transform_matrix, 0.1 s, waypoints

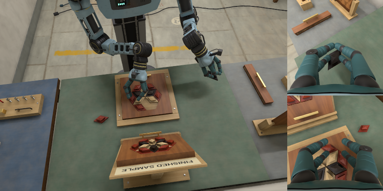R 494 -82 916, 63 -36 -69, -49 -87 0, 32, tips 19 -24 131, 19 24 131, -19 25 131, -19 -24 131. L 469 344 920, 48 53 -70, 74 -67 0, 0, tips 19 5 130, 19 -8 130, -19 -19 131, -19 18 131. Base. Camera 910 -106 1653, -48 8 -87, 23 97 -4
right matrix: 0.600 -0.490 0.633 0.494 -0.336 -0.872 -0.357 -0.082 0.726 0.001 -0.688 0.916; gripper: 0.032; thumb: 0.019 -0.024 0.131; index: 0.019 0.024 0.131; middle: -0.019 0.025 0.131; ring: -0.019 -0.024 0.131
left matrix: 0.464 0.744 0.480 0.469 0.518 -0.668 0.534 0.344 0.718 0.000 -0.696 0.920; gripper: 0.000; thumb: 0.019 0.005 0.130; index: 0.019 -0.008 0.130; middle: -0.019 -0.019 0.131; ring: -0.019 0.018 0.131
base: 0.000 0.000 0.000

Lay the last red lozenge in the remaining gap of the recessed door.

right matrix: 0.654 -0.173 0.736 0.504 -0.111 -0.985 -0.133 -0.123 0.748 0.005 -0.663 0.926; middle: -0.019 0.024 0.131
left matrix: 0.526 0.650 0.548 0.484 0.449 -0.760 0.471 0.230 0.723 -0.001 -0.691 0.928; thumb: 0.019 0.003 0.130; index: 0.019 -0.005 0.129; middle: -0.019 -0.013 0.129; ring: -0.019 0.012 0.129
